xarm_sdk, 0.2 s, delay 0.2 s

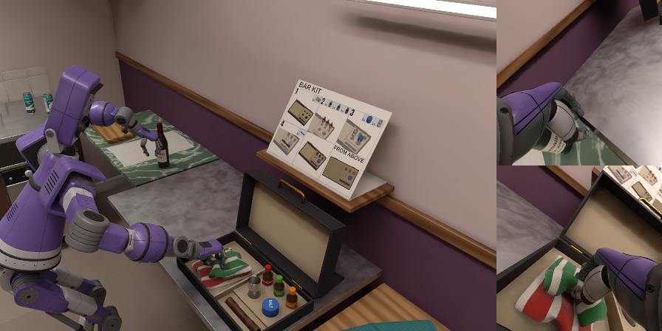R 407 -499 54, 27 0 -96, 96 0 27, 2, tips 16 36 124, 22 54 125, 5 53 125, -13 49 122. L 513 241 150, 0 0 -100, -91 42 0, 24, tips 15 -27 124, 21 -66 125, 4 -66 125, -13 -67 122. Base. Camera -170 -1491 1077, 51 71 -48, 81 -59 0
right.set_servo_cartesian([407.3, -498.9, 54.1, 164.0, -0.2, 90.1])
right.set_gripper_position(21)
right.move_thumb(15.9, 35.8, 124.1)
right.move_index(22.0, 53.6, 125.2)
right.move_middle(4.7, 52.6, 124.9)
right.move_ring(-13.4, 49.3, 122.0)
left.set_servo_cartesian([513.5, 240.6, 150.3, -179.9, 0.0, -114.8])
left.set_gripper_position(216)
left.move_thumb(15.3, -26.8, 124.0)
left.move_index(21.2, -66.1, 125.4)
left.move_middle(4.0, -66.3, 125.1)
left.move_ring(-12.7, -66.5, 121.8)
base.move(0.0, 0.0, 0.0)

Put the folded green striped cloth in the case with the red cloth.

right.set_servo_cartesian([407.9, -497.8, 43.9, 165.9, -0.1, 90.0])
right.set_gripper_position(0)
right.move_thumb(17.6, 56.2, 116.3)
right.move_index(20.4, 41.7, 120.1)
right.move_middle(4.2, 47.3, 122.1)
right.move_ring(-12.9, 47.2, 121.1)
left.set_servo_cartesian([514.2, 240.6, 149.9, -179.9, 0.0, -114.8])
left.set_gripper_position(221)
left.move_thumb(15.4, -26.4, 124.3)
left.move_index(21.2, -66.5, 125.4)
left.move_middle(4.0, -66.8, 125.0)
left.move_ring(-12.6, -66.2, 121.8)
base.move(-0.1, 0.0, 0.0)
